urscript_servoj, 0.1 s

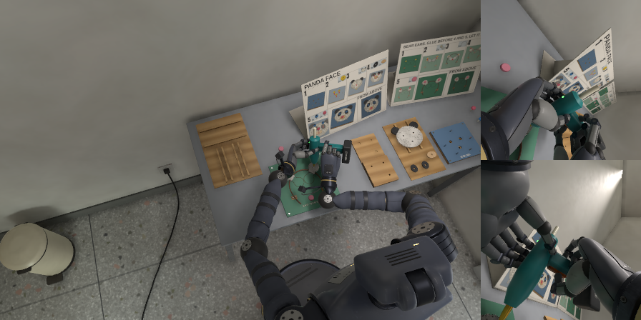R joints 23 37 -63 101 -65 -94 86, 549 -291 136, 65 -65 -39, 44 -10 89, 21, tips 17 22 107, 17 71 108, 6 45 64, -10 42 56, -22 41 51. L joints 49 -2 -71 52 122 -17 34, 581 -245 133, -21 -98 4, -86 20 46, 35, tips 15 -24 124, 22 -74 126, 4 -75 125, -13 -76 121, -27 -72 108. Torso joints 741. Base. Camera 181 314 1440, 35 -19 -92, -50 -87 -1
servoj([0.3998, 0.6422, -1.0981, 1.7595, -1.1355, -1.6437, 1.5001]) # right
rq_move(199) # right
set_thumb([0.017, 0.022, 0.107]) # right
set_index([0.017, 0.071, 0.108]) # right
set_middle([0.006, 0.045, 0.064]) # right
set_ring([-0.010, 0.042, 0.056]) # right
set_little([-0.022, 0.041, 0.051]) # right
servoj([0.8638, -0.0344, -1.2402, 0.9127, 2.1309, -0.2967, 0.6017]) # left
rq_move(161) # left
set_thumb([0.015, -0.024, 0.124]) # left
set_index([0.022, -0.074, 0.126]) # left
set_middle([0.004, -0.075, 0.125]) # left
set_ring([-0.013, -0.076, 0.121]) # left
set_little([-0.027, -0.072, 0.108]) # left
set_torso([0.741])
set_base([0.000, 0.000, 0.0000])

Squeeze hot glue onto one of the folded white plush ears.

servoj([0.3972, 0.6529, -1.0955, 1.7624, -1.1320, -1.6374, 1.5077]) # right
rq_move(238) # right
set_thumb([0.017, 0.028, 0.105]) # right
set_index([0.018, 0.065, 0.105]) # right
set_middle([0.006, 0.044, 0.063]) # right
set_ring([-0.010, 0.043, 0.056]) # right
set_little([-0.021, 0.041, 0.051]) # right
servoj([0.8800, -0.0529, -1.2693, 0.8853, 2.2183, -0.2810, 0.5469]) # left
rq_move(202) # left
set_thumb([0.022, -0.065, 0.106]) # left
set_index([0.021, -0.050, 0.119]) # left
set_middle([0.005, -0.065, 0.123]) # left
set_ring([-0.013, -0.072, 0.121]) # left
set_little([-0.028, -0.069, 0.108]) # left
set_torso([0.742])
set_base([0.000, 0.000, 0.0002])
